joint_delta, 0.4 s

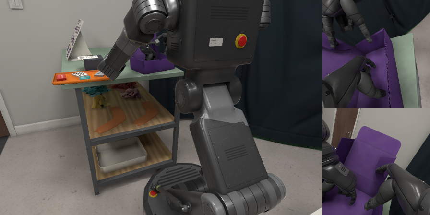R joints 74 41 -81 104 28 -33 69, 572 -35 942, 31 45 -84, 83 31 47, 96, tips 15 -12 123, 24 105 125, 6 107 125, -10 40 66, -21 39 59. L joints 46 20 -42 95 47 -76 -5, 516 42 837, 1 0 -100, -64 77 -1, 52, tips 15 -1 124, 15 -92 126, 6 -43 65, -10 -40 58, -21 -40 53. Torso joints 267. Base. Camera -611 444 1148, 83 -35 -44, -38 -93 2

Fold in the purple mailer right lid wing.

R647572346475905639316500t500501500i500500500m500500500r500500500l500500500 L485502496492495516493485t501485500i501512500m500498497r499498498l500498498 B500500500
